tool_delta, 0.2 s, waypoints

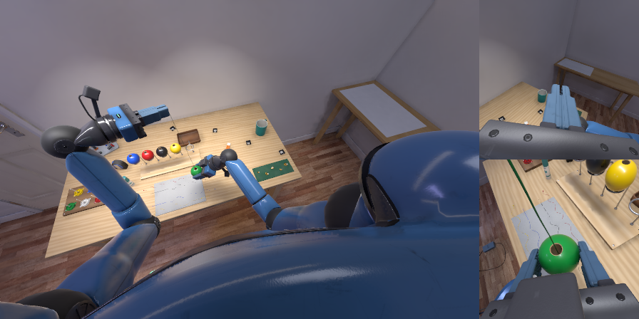R -213 722 375, -75 66 4, 5 0 100, 59. L -223 324 367, 74 17 65, 66 0 -75, 2. Base. Camera 1704, 0 85 53, 100 0 0

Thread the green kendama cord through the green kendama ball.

R522500481500501500490 L500500500500500500498 B500499500
